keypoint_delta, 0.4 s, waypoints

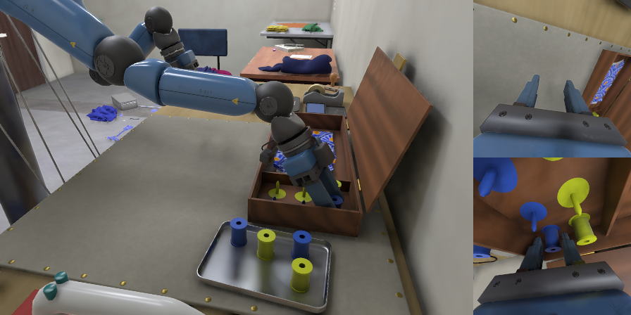R 180 372 494, 52 81 -28, 48 0 88, 38. L -130 298 930, 38 92 -8, 90 -39 -20, 50. Base. Camera 411, 0 48 88, 100 1 0

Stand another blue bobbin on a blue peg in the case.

R479450492502500498504500507 L500500500 B500500500
